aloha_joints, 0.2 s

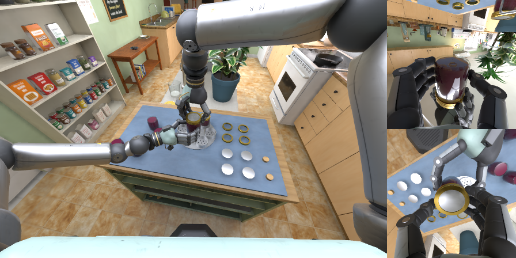R joints 125 6 -114 87 -72 36 111, 534 2 1178, -1 1 -100, 51 86 0, 60, tips 0 -39 145, 23 34 147, 0 40 147, -23 30 146. L joints 76 56 -116 118 27 5 -25, 529 10 1117, 44 -90 -1, 90 44 1, 60, tips 0 39 145, 23 -39 147, 0 -39 147, -23 -38 147. Torso joints 819. Base. Camera 135 3 1544, 67 1 -74, 1 -100 0
[1.329, 0.970, -2.022, 2.067, 0.477, 0.091, -0.437, 0.48, 0.000, 0.039, 0.145, 0.023, -0.039, 0.147, 0.000, -0.039, 0.147, -0.023, -0.038, 0.147, 2.187, 0.104, -1.981, 1.521, -1.256, 0.631, 1.931, 0.48, 0.000, -0.039, 0.145, 0.023, 0.034, 0.147, 0.000, 0.040, 0.147, -0.023, 0.030, 0.146, 0.819, 0.000, 0.000, 0.000]

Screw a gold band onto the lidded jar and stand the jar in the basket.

[1.333, 0.973, -2.021, 2.072, 0.475, 0.087, -0.434, 0.36, 0.000, 0.018, 0.141, 0.023, -0.026, 0.145, 0.000, -0.026, 0.145, -0.023, -0.025, 0.145, 2.201, 0.093, -2.001, 1.523, -1.241, 0.645, 2.060, 0.36, 0.000, -0.011, 0.138, 0.023, 0.018, 0.143, 0.000, 0.023, 0.144, -0.023, 0.016, 0.142, 0.818, 0.000, 0.000, 0.000]
